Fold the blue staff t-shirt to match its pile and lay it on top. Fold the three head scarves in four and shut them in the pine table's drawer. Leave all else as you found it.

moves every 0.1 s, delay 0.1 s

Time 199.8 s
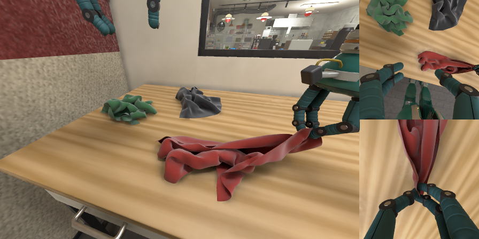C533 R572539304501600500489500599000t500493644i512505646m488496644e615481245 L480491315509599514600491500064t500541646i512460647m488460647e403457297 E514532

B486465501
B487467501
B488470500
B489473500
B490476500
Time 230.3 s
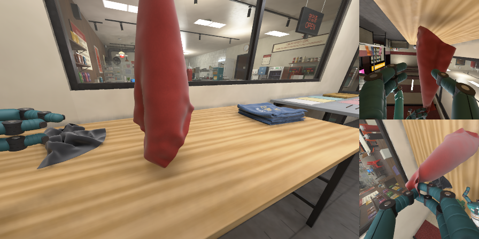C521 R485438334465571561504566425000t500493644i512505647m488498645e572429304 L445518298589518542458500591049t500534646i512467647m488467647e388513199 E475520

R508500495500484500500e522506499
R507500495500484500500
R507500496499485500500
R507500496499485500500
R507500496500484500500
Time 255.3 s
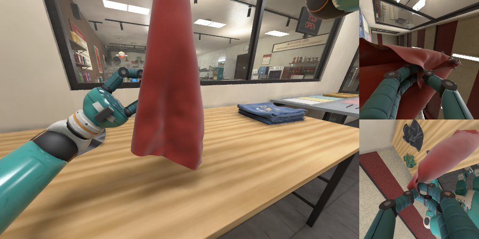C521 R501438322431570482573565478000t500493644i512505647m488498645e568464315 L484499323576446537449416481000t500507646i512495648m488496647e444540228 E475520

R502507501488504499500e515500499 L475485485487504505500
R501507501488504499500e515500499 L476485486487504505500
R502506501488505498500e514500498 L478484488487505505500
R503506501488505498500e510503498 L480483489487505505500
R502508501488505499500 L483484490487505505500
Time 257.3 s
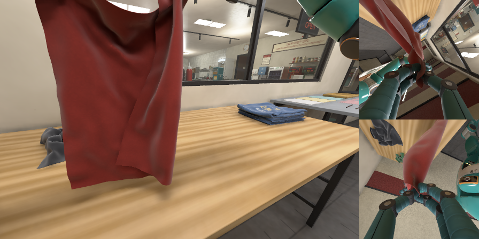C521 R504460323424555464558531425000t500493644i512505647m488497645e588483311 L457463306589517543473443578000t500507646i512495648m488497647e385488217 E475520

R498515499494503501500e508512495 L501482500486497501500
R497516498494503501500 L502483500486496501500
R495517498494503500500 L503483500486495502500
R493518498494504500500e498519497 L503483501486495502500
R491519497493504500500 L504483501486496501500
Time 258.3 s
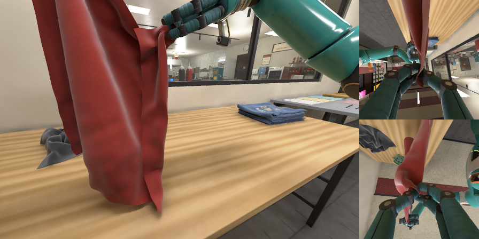C521 R496480320419545462548512413000t500493644i512505647m488497644e589501306 L461445306580545540461489591000t500506646i512495648m488497647e388458224 E475520

R491516497495502500500 L507488503489497501500
R494511498497501500500 L505492502493498500500
R497505498499501500500 L503496500497499500500
R499501499
hold
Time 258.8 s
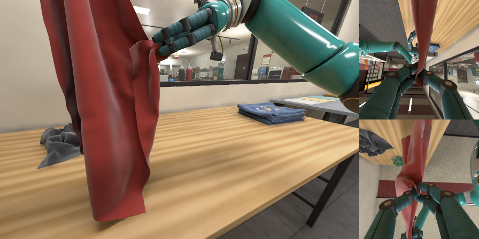C521 R493485318418543462546508411000t500493644i512505647m488497644e589505305 L463441307578550537458500591000t500506646i512495648m488497647e391452228 E475520

hold
hold
hold
R500500500
hold
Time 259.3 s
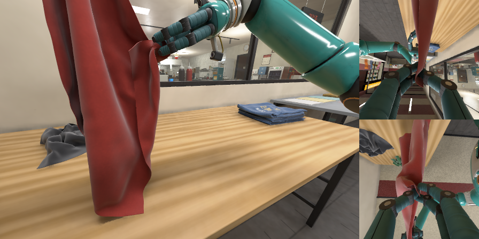C521 R493485319418543462546508411000t500493644i512505647m488497644e589505305 L463441307578550537457500591000t500506646i512495648m488497647e391452228 E475520

hold
hold
hold
hold
R501503500t500514493
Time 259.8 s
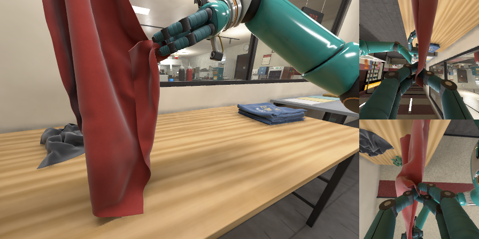C521 R493485319418543462546508411000t500493644i512505647m488497644e589505305 L463441307578550537457500591000t500506646i512495648m488497647e391452228 E475520

R502507501t500508495i500493495m500498498
R507510504499500500500t500493500i500508499m500515502
R512510506t500480501i500520500m500526502
R515510508498501500500t500477502i500522501m500527503
R516508508t500482501m500523501
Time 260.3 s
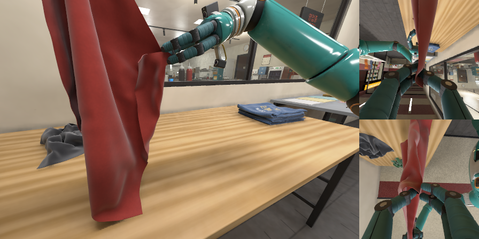C521 R497490321418542461545507411015t500482645i512516646m488513646e591507303 L463441307578550537457500591000t500506646i512495648m488497647e391452228 E475520

R516508507499500499500t500493500m500512500
R515509507499500499500m500505500
R514512507499501499500
R513514506
R512515505499500500500e510503494
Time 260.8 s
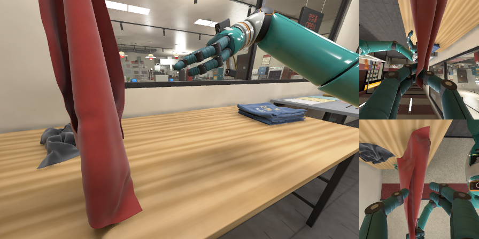C521 R505495325418542462544504410041t500471645i512528647m488528647e596509300 L463441307578550537457500591000t500506646i512495648m488497647e391452228 E475520

R511515505499500500500
R510516505499501499500
R510516505
R509517504499500500500
R508518504499500500500
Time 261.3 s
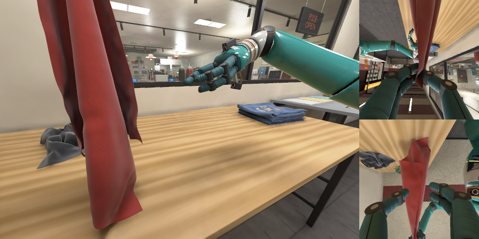C521 R511504327418542462543503410041t500471645i512528647m488528647e600511297 L463441307578550537458500591000t500506646i512495648m488497647e391452228 E475520

R507518503
R506518503499501499500
R505519503
R504518502
R503514501499500500500
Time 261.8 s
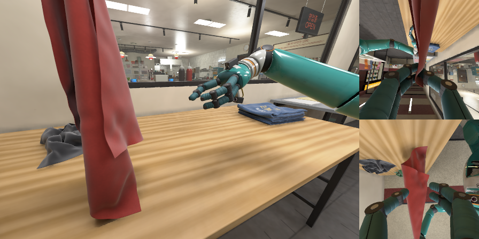C521 R515515329418542462543501410041t500471645i512528647m488528647e602516293 L463441307578550537457500591000t500506646i512495648m488497647e391452228 E475520

R502510501
hold
R500501500
hold
hold
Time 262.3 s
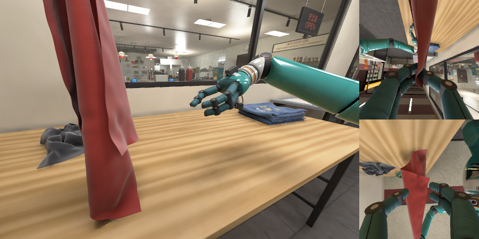C521 R515518329418542461543500410041t500471645i512528647m488528647e602517292 L463441307578550537457500591000t500506646i512495648m488497647e391452228 E475520

hold
hold
hold
E501500
E515504
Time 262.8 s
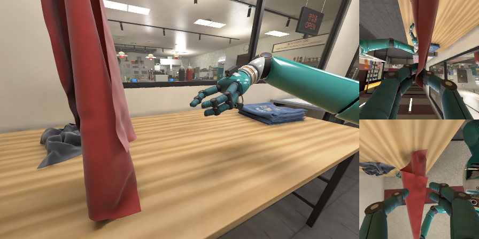C521 R515518329418542461543500410041t500471645i512528647m488528647e602517292 L463441307578550537458500591000t500506646i512495648m488497647e391452228 E475520

E539511
E561518
E565519
E547514
hold
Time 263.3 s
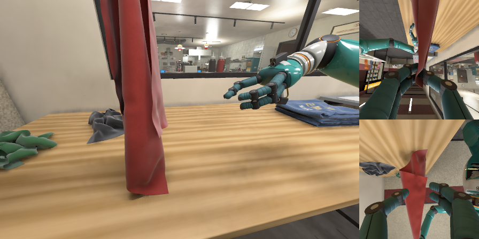C525 R539516323411542482520500402041t500471645i512528647m488528647e614515267 L483440314585550517480500598000t500506646i512495648m488497647e394450254 E489524

hold
hold
hold
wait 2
R498501499500502500500t500503500i500496500m500497500 L500500501500498500500
R496501498500504501500t500504500i500495500m500495500 L499500501500496500500
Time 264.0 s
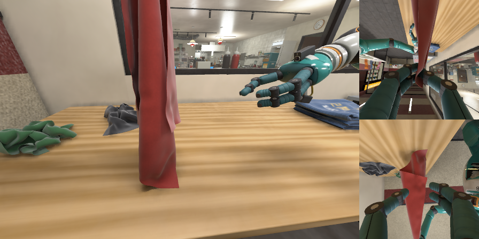C526 R544516321410542487514500401041t500471645i512528647m488528647e616515260 L488439315586550512486500599000t500506646i512495648m488497647e396450260 E492525

R493502495501506502500t500504500 L499499501500494500500
R490504494501508502500t500502500m500498500 L500499501500492500500
R488505494501510503500t500507498i500494498m500494498 L500500502500491500500
R488504494501510504500t500502500i500497500m500498500 L499500503500491500500
R489505493500509503500t500506499i500494499m500494499 L500500502500491500500
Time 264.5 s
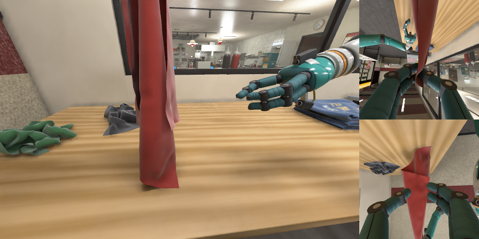C526 R540517319408539500501502400030t500476645i512523646m488523646e617520253 L487439316583550523474500596000t500506646i512495648m488497647e393448257 E492525

R489505493500509503500t500498501i500502501m500502501e504509482 L500499502500491500500
R489504494501510503500e503509481 L500499502500491500500
R489504494501510503500 L499500502500491500500
R488504494501510503500i500502500 L499499502500491500500
R488505493500510503500 L500500503500490500500
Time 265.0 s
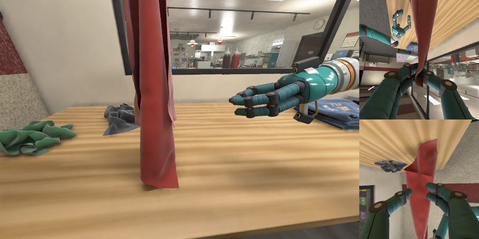C526 R534520316407533517483503402028t500477645i512522647m488522646e618526243 L487439318578550537457500590000t500506646i512495648m488497647e390445253 E492525

R488504494500509503500 L500499503500490500500
R488504494501509503500 L500500502500491500500
R488504494501510503500 L500500502500491500500
R489504494501510503500 L500499502500491500500
R489504494501509504500 L500499502500491500500
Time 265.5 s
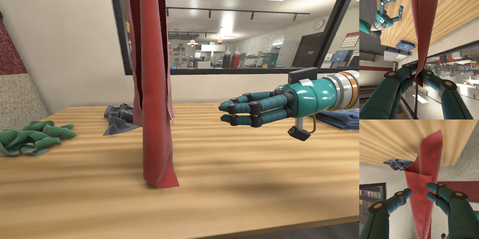C526 R527522313411528535464502407029t500476645i512523647m488523647e617532234 L487439320570550551442500581000t500506646i512495648m488497647e390440250 E492525

R489504494500509503500 L500500503500491500500
R488505493500510503500 L500501503500491500500
R489504494501510503500 L500500502500491500500
R491503496501507502500 L500500501499493500500
R494502497500504501500 L500499501500496500500
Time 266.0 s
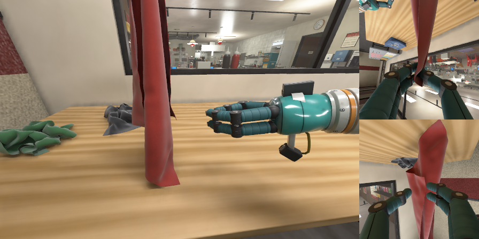C526 R521524310417522551448501415029t500476645i512523647m488523647e610539224 L487439322560550562428500570000t500506646i512495648m488497647e391435249 E492525

R498501499500502501500 L500500501500498501500
R499500500
R500500500
hold
hold
